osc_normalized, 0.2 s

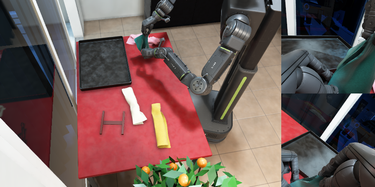R 546 52 228, 9 20 -98, 88 45 17, 0, tips 10 30 106, 20 40 105, 8 43 107, -9 36 47, -18 35 43. L 540 89 129, 26 -72 -64, -94 -34 0, 0, tips 12 -29 105, 20 -42 105, 4 -41 106, -9 -36 47, -18 -35 43. Base. Camera 330 1171 1161, 13 -58 -81, -97 -23 1

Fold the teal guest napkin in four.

[-0.007, 0.032, -0.011, 0.038, 0.025, 0.000, 1.00, 0.000, 0.000, 0.000, 0.000, 0.000, 0.000, 0.000, 0.000, 0.000, 0.000, 0.000, 0.000, 0.000, 0.000, 0.000, -0.018, 0.056, 0.000, 0.043, -0.002, 0.000, 1.00, 0.000, 0.000, 0.000, 0.000, 0.000, 0.000, 0.000, 0.000, 0.000, 0.000, 0.000, 0.000, 0.000, 0.000, 0.000, 0.000, 0.000, 0.000]
